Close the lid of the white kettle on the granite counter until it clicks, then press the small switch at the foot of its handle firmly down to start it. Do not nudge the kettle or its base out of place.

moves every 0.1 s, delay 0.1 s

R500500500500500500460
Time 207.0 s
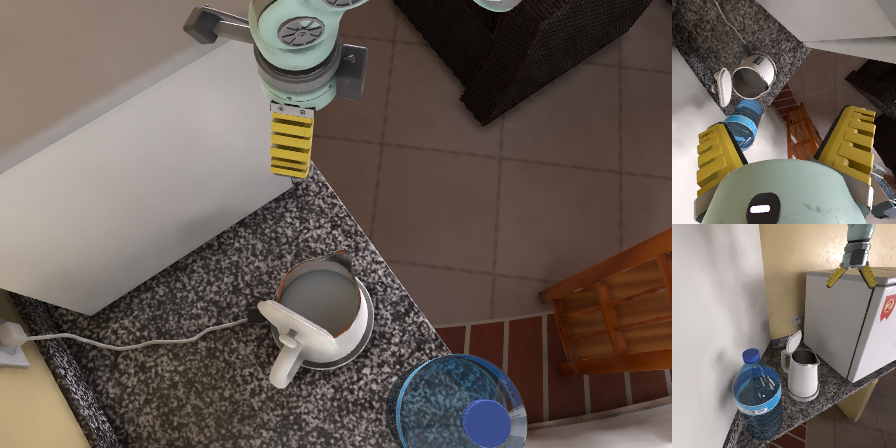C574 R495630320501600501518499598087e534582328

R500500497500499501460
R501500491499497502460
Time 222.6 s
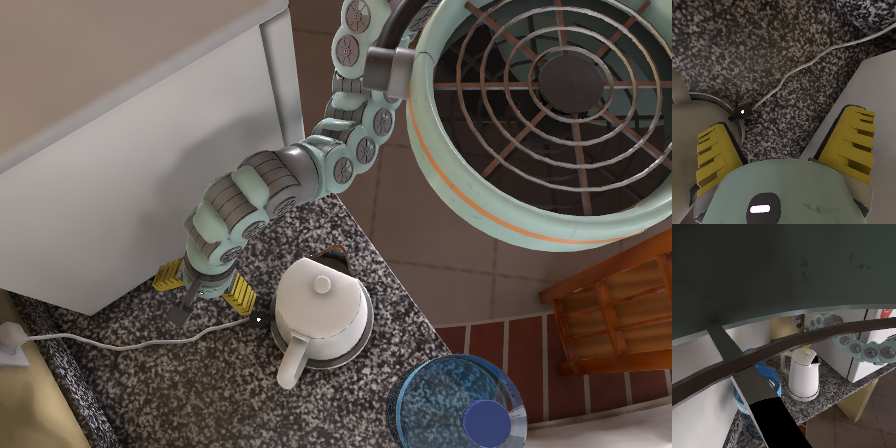C574 R454719288475593472405482526087e498681326

hold
hold
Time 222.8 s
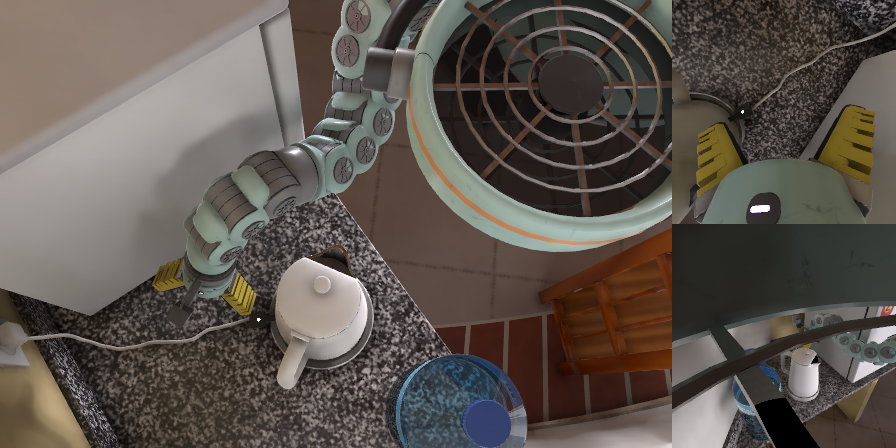C574 R454719288475593472405482526087e498681326

hold
hold
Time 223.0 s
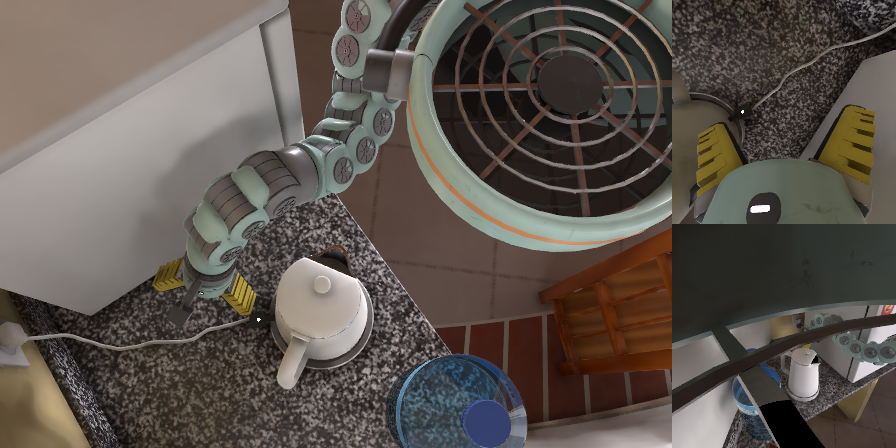C574 R454719288475593472405482526087e498681326

hold
hold
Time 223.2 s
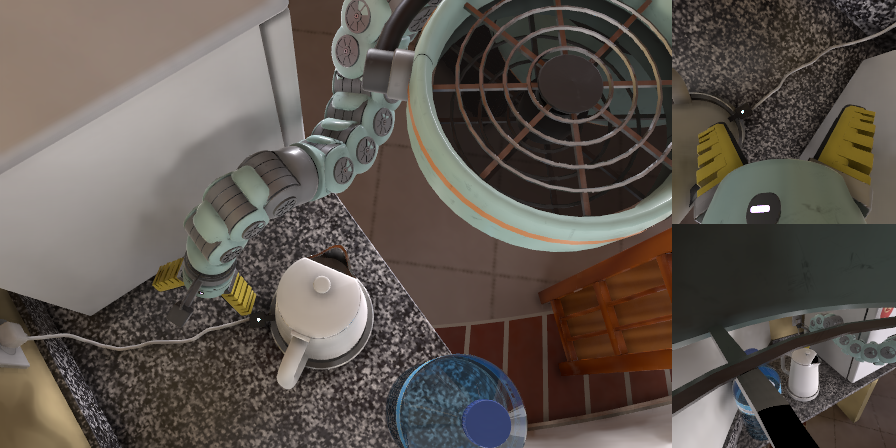C574 R454719288475593472405482526087e498681326

done
